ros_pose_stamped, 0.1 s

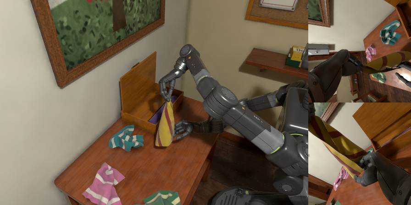R 517 139 140, 37 91 -21, 93 -38 0, 28, tips 15 25 124, 21 68 125, 4 69 126, -12 69 122, -27 71 109. L 565 141 355, -33 49 -81, -88 -47 7, 0, tips 15 -45 125, 20 -56 127, 3 -47 126, -12 -47 122, -28 -49 109. Camera 237 894 982, 37 -69 -62, -88 -47 0
right_pose: {position: {x: 0.5166, y: 0.1387, z: 0.1404}, orientation: {x: -0.646, y: -0.433, z: -0.522, w: 0.352}}
right_gripper: {position: 0.0282}
right_thumb: {thumb_x: 0.0150, thumb_y: 0.0252, thumb_z: 0.1243}
right_index: {index_x: 0.0212, index_y: 0.0682, index_z: 0.1252}
right_middle: {middle_x: 0.0041, middle_y: 0.0687, middle_z: 0.1256}
right_ring: {ring_x: -0.0124, ring_y: 0.0688, ring_z: 0.1218}
right_little: {little_x: -0.0273, little_y: 0.0710, little_z: 0.1090}
left_pose: {position: {x: 0.5649, y: 0.1407, z: 0.3554}, orientation: {x: -0.809, y: 0.498, z: 0.282, w: 0.131}}
left_gripper: {position: 0.0000}
left_thumb: {thumb_x: 0.0147, thumb_y: -0.0454, thumb_z: 0.1250}
left_index: {index_x: 0.0196, index_y: -0.0564, index_z: 0.1269}
left_middle: {middle_x: 0.0030, middle_y: -0.0473, middle_z: 0.1255}
left_ring: {ring_x: -0.0123, ring_y: -0.0468, ring_z: 0.1217}
left_little: {little_x: -0.0276, little_y: -0.0491, little_z: 0.1093}

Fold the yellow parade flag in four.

right_pose: {position: {x: 0.5167, y: 0.1387, z: 0.1403}, orientation: {x: -0.646, y: -0.433, z: -0.522, w: 0.352}}
right_gripper: {position: 0.0284}
right_thumb: {thumb_x: 0.0151, thumb_y: 0.0253, thumb_z: 0.1238}
right_index: {index_x: 0.0212, index_y: 0.0684, index_z: 0.1253}
right_middle: {middle_x: 0.0041, middle_y: 0.0687, middle_z: 0.1259}
right_ring: {ring_x: -0.0124, ring_y: 0.0687, ring_z: 0.1219}
right_little: {little_x: -0.0272, little_y: 0.0705, little_z: 0.1090}
left_pose: {position: {x: 0.5648, y: 0.1406, z: 0.3554}, orientation: {x: -0.809, y: 0.498, z: 0.282, w: 0.132}}
left_thumb: {thumb_x: 0.0172, thumb_y: -0.0699, thumb_z: 0.1148}
left_index: {index_x: 0.0194, index_y: -0.0391, index_z: 0.1202}
left_middle: {middle_x: 0.0044, middle_y: -0.0407, middle_z: 0.1220}
left_ring: {ring_x: -0.0123, ring_y: -0.0475, ring_z: 0.1217}
left_little: {little_x: -0.0275, little_y: -0.0491, little_z: 0.1093}
